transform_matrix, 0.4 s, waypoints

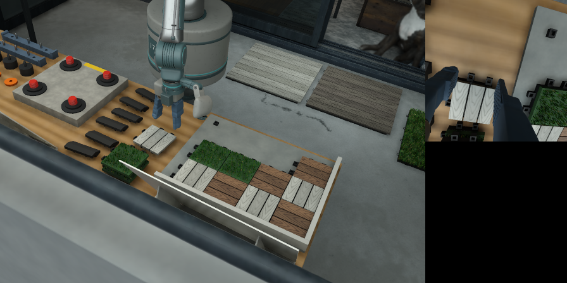R 398 374 55, -2 8 -100, -21 97 8, 66. Base. Camera 1064 1111 919, -55 -48 -68, -71 70 8
matrix: -0.978 -0.208 -0.024 0.398 -0.210 0.974 0.080 0.374 0.006 0.083 -0.996 0.055; gripper: 0.066
base: 0.000 0.000 0.000

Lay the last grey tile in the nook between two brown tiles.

matrix: -0.978 -0.209 -0.023 0.400 -0.210 0.974 0.084 0.371 0.004 0.087 -0.996 0.012
